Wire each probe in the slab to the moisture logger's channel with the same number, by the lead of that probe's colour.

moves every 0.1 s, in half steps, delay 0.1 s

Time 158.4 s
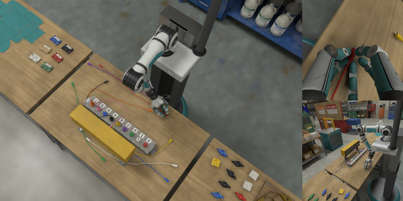C565 R548987454553572455421521442021t500482647i518494647m512516647r491515646l484494646e492850446

R497504505t500502499i498501499m498498499r499499500l501502500
Rt500504497i494502496m496495496r501496497l504503497
R501502503t500506496i491503494m494493494r502493495l507505495
R501502503t500507497i491503495m494492495r503492496l508505495
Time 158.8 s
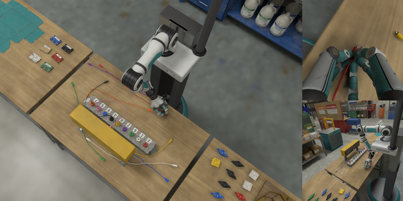C565 R548988455553572455421521442011t500486645i513496644m508511645r494512644l488494645e491851446

R501502503
Ri495502498
R501498503
R501488503
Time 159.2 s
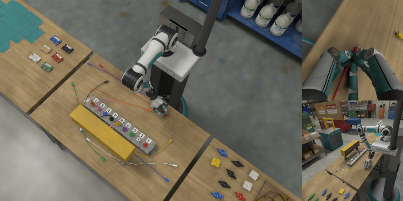C565 R548988455552572455421521442008t500488645i510497643m507509644r495511644l490495645e491851446

R501480503t500503498i498501499m498497498r501495498l504503497
R499472502t500504498i496502498m497496497r502493497l506504496
R499470502m496495497l507504496
R501468503t500505498i495502497r503492496
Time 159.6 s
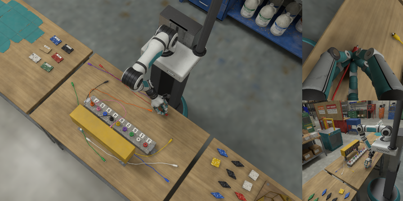C565 R548984455553572455421521442008t500488645i510497644m507509644r494512645l489495645e491848446

R501468503
R501472503
R501480503t500505497i495502497
R499490502
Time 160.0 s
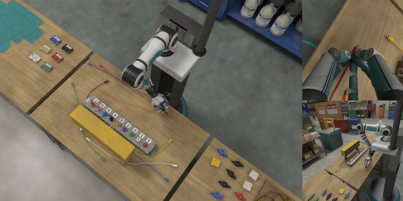C565 R548978455553572455421521442007t500489645i510497644m506509644r494511645l489495645e491841446

hold
hold
hold
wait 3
R499462502
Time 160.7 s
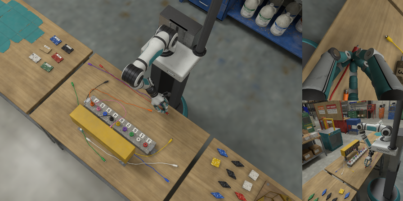C565 R548977455553572455421521442007t500489645i510497644m506509644r494511645l489495645e491840447

R498426496500496504500
R489416480499488518500
R482426464496478530500
R475438448495470541500
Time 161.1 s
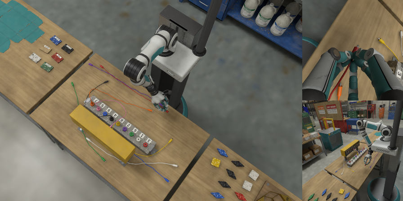C565 R547966453550575457422517439007t500489645i510497644m506509644r494511645l489495645e496824448

R469446438495464548500
R470452433495462553500
R470458433494462554500
R471464439495462553500l508504496
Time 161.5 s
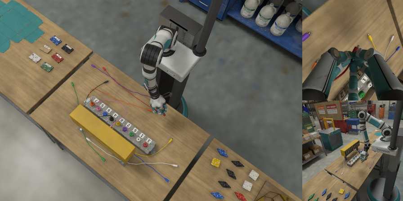C565 R540954440533587464439491421007t500489645i510497644m506509644r494511645l489495645e517798454

R472468442494464550500
R475472448494468545500
R479478457496472539500
R481482461496474535500
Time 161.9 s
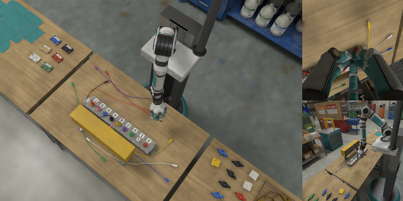C565 R534948427509594466469470410007t500489645i510497644m506509644r494512645l490495645e530788460

R482482464496476535500
R481482466497476533500
R481484466497476533500
R480484463496476535500
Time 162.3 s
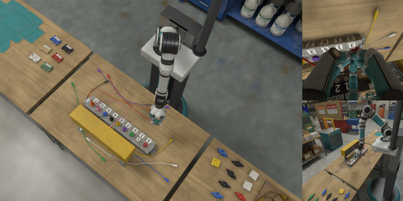C565 R530944419492593464494463407007t500489645i510497644m506509644r494511645l490495645e535786461

R478482459495474536500
R474482450495470544500
R466482439494464550500
R463494429495462553500
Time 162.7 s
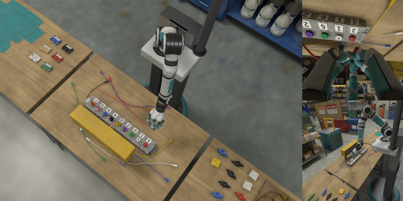C565 R524941409475587458522463410007t500489645i510497644m506509644r494511645l490495645e539787460

R459510427495462553500
R471546451495470544500
R487578479496478530500
R498580496498488515500
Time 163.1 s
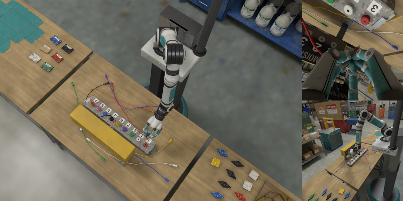C565 R516944394459574447556474421007t500489645i510497644m506509644r494511645l490495645e541798450

R499562502497496505500
R498538503
R498522503
R499508502
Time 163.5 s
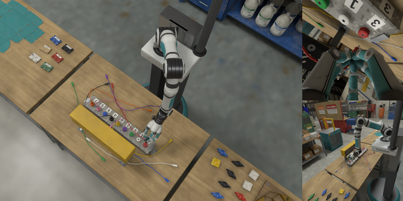C565 R516957393456570443562477425007t500489645i510497644m506509644r494511645l490495645e543812441

hold
hold
hold
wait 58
R497510501501500505500
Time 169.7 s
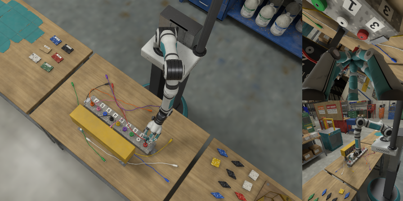C565 R516959393457570443561477425007t500489645i510497644m506509644r494511645l490495645e542814441

R497518501501500510500
R499522502
R499516502
R498514503
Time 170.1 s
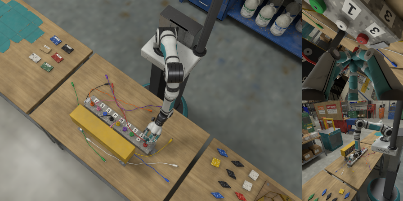C565 R516963393454568444562480424007t500489645i510497644m506509644r494511645l490495645e544818439

R498512503
R501510503
R501506503
R501506503
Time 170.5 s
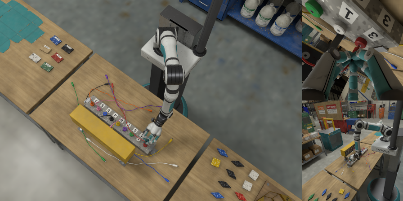C565 R515965393453568444562480424007t500489645i510497644m506509644r494511645l490495645e544821438

R501506505
hold
R500504504
hold
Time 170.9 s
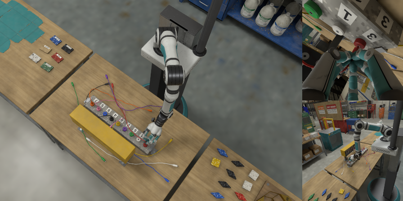C565 R516966393453568444562480424007t500489645i510497644m506509644r494511645l489495645e544822437

hold
Rl508504495
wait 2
R501506503
R502510504
R502512504
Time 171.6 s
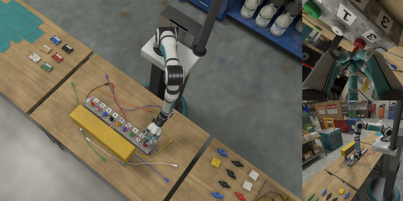C565 R516966393453568443562480424007t500489645i510497644m506509644r493511645l489495645e544822437

R501514503t500504498i495502498l507504496
R500514504t500502499i498501499m498497498r502495497l505503497
R500516507r503494497
R500518507l507503496
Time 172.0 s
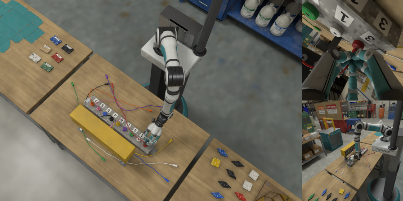C565 R516968393453567443562480425008t500489645i510497644m505509644r491512646l486495646e545824437

R500518507
R501516510
R501514510m500497499l511502495
R501514510t500501500i500500501m502500500r506495497l508501497
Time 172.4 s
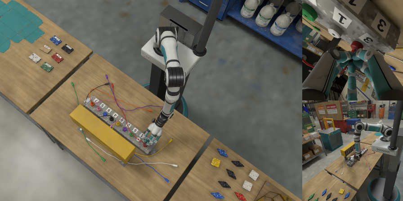C565 R517968393453567443563479425010t500489645i510497644m504509644r488513647l483496647e545825436

R502512513
R502512513r506495497
R500512512t500501499i499500499l510500496
Rt500502499i497500498m499497499r508492495l513501495
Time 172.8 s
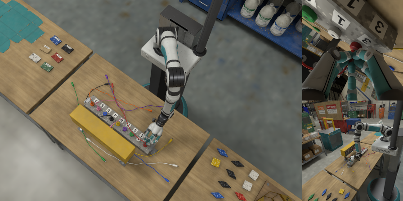C565 R517969394453567443563480425012t500488646i511497645m506510644r487514648l481497648e546825436

Rt500503498i496501497m498496498r509491494l514501494
Rt500501500i499500500m500499500r507494496l510500496
Rl510500496
hold
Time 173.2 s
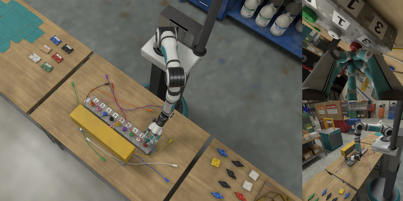C565 R518969394453567443563480425011t500489646i511497645m505509644r487514648l481497648e546825436

R496508502t500501499m501499500
R495506501i499500499
R493506500
R493508500
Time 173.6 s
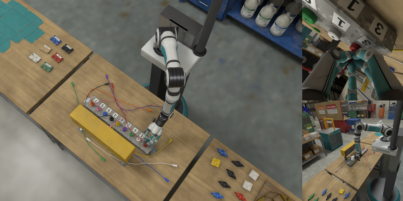C565 R517969394453567443563480425011t500488645i511497645m505510644r489514647l483496648e546825436

R495510501
R496514502t500503498i496501498m499496498r506492496l510503495
hold
R497514505t500501500i499500500m501499500r504495498l507502497
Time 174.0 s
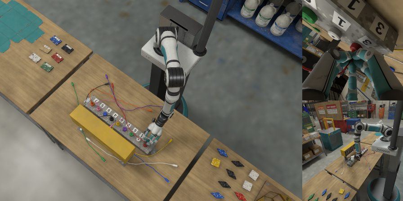C565 R517969394453567443563480425010t500489645i511497644m505509644r489514647l484495647e545826436

R499514506
R500514507
R499512509
Rt500501499i499500499
